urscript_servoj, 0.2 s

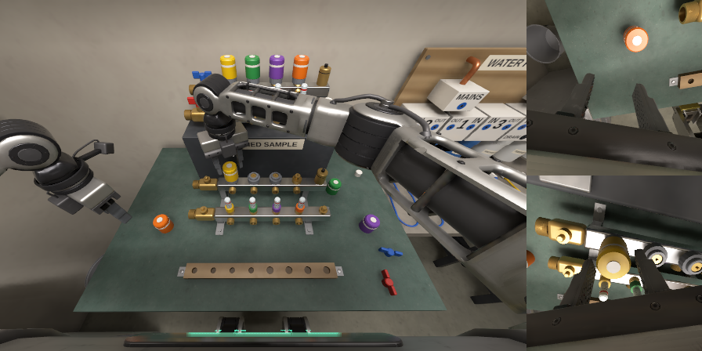R joints 79 -7 -84 62 76 -92 43, 462 97 960, 1 0 -100, 43 -90 0, 51. L joints 94 86 -106 126 83 -80 15, 318 352 953, 0 0 -100, -42 -91 0, 51. Torso joints 463. Base. Head 0 50. Camera 117 0 1331, 64 0 -77, 0 -100 0
servoj([1.3822, -0.1297, -1.4584, 1.0822, 1.3342, -1.6010, 0.7576]) # right
rq_move(136) # right
servoj([1.6461, 1.5089, -1.8573, 2.1927, 1.4516, -1.3966, 0.2580]) # left
rq_move(137) # left
set_torso([0.463])
set_base([0.000, 0.000, 0.0000])
set_head([-0.0002, 0.8740])

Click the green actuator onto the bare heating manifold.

servoj([1.4157, -0.0795, -1.4235, 1.1507, 1.3568, -1.6510, 0.7697]) # right
servoj([1.6460, 1.5071, -1.8571, 2.1929, 1.4515, -1.3971, 0.2598]) # left
set_head([-0.0006, 0.8715])
